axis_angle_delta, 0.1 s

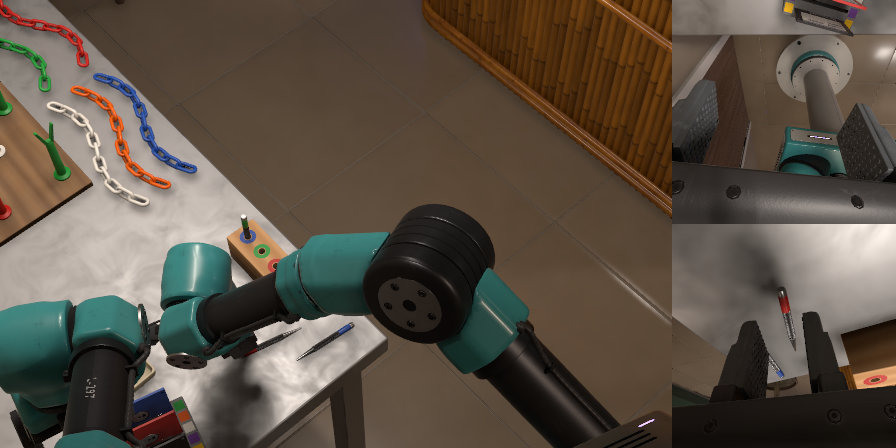R 629 81 66, 0 -17 -99, 100 -5 1, 30. L 505 312 293, 0 0 -100, 0 -100 0, 94. Camera -98 264 1460, 49 -24 -84, -50 -87 -4

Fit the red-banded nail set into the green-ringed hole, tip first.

right position: 0.0 -1.2 -2.1; rotation: 0.60 0.65 0.46 0.1
left position: 0.0 0.0 0.0
